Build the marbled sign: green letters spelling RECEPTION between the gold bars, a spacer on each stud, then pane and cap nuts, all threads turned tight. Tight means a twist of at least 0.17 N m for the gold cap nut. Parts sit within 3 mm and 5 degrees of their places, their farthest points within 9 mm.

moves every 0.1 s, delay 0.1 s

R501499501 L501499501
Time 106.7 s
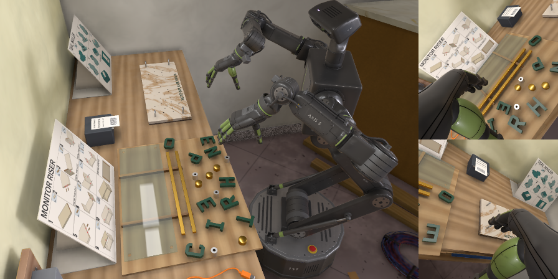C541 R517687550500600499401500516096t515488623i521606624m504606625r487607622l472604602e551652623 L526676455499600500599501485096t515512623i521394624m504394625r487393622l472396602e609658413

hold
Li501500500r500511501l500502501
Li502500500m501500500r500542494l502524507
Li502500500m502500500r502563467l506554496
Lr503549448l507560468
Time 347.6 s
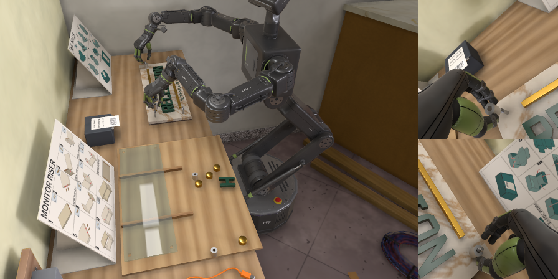C541 R415730685503600498424501434029t515525625i523569626m506569625r490540566l479539560e503685725 L442726571500600499598500521012t515469624i524442626m507442625r489457556l478458551e511689513

hold
Li497509497
hold
hold
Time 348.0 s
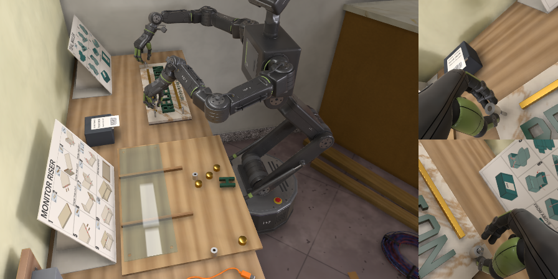C541 R415729685503600498424501434029t515525625i523569626m506569625r490540566l479539560e503685725 L442726571499600500598501521013t516469624i524442626m507442625r489457556l478458551e511689513

hold
L502498498
hold
Lt501488497i499510496m500502499
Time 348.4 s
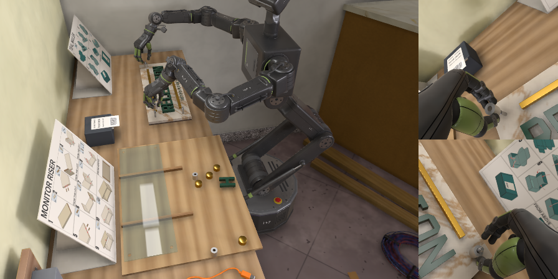C541 R415730685503600498424501434029t515525625i523569626m506569625r490540566l479539560e503685725 L442726570499600500598501521013t516469624i523441626m507442625r489457556l478458551e511689513

hold
hold
L501500499
L500501499501500500500
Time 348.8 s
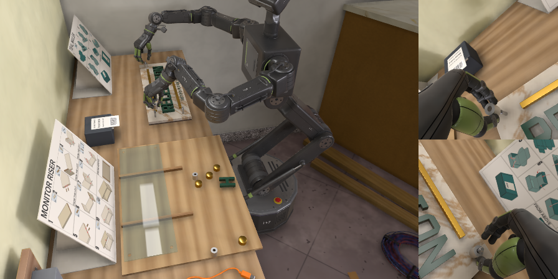C541 R415730685503600498424501434029t515525625i523569626m506569625r490540566l479539560e503685725 L442726570499600500598501521012t515470624i524442625m507442625r489457556l478458551e511689513

L500502498502500500500
L500503498502500500500
L500504498502500500500
L500504499
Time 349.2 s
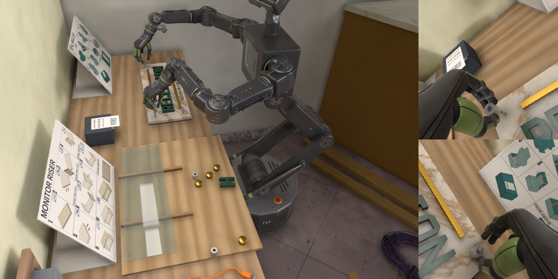C541 R415730685503600498424501434029t515525625i523569626m506569625r490540566l479539560e503685725 L441728570500600502598500521012t515470624i524442625m507442625r489457556l478458551e511690512

L501503499501500500500
L501503499
L501502499
L501501499
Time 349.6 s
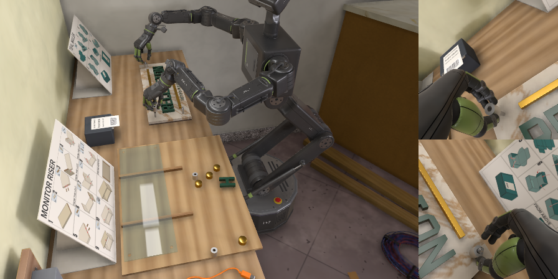C541 R415730685503600498425501434029t515525625i523569626m506569625r490540566l479539560e503685725 L441729570500600503598500521012t515470624i524442625m507442625r489457556l478458551e512691512

hold
hold
hold
L501500499
L501502500
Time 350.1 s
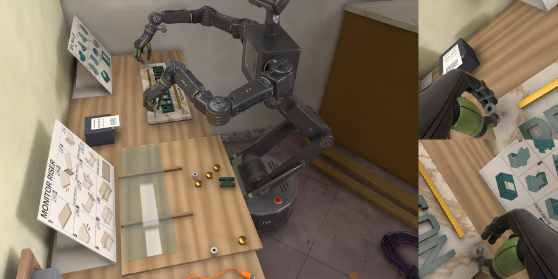C541 R415730685503600498424501434029t515525625i523569626m506569625r490540566l479539560e503685725 L441730570500600503598500521012t515470624i524442625m507442625r489457556l478458551e512691512

L501505500
L501507499
L502509499
L502509499
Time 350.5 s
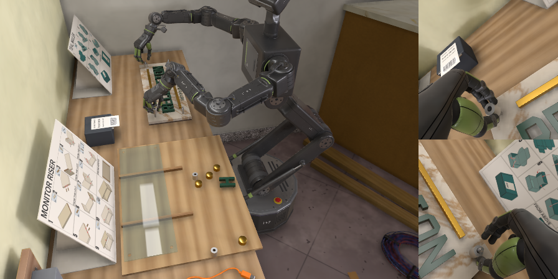C541 R415730685503600498424501434029t515525625i523569626m506569625r490540566l479539560e503685725 L441733570500600503598500521012t515470624i524442625m507442625r489457556l478458551e512693512

L501509499
L501508499
L501505499
L501502500
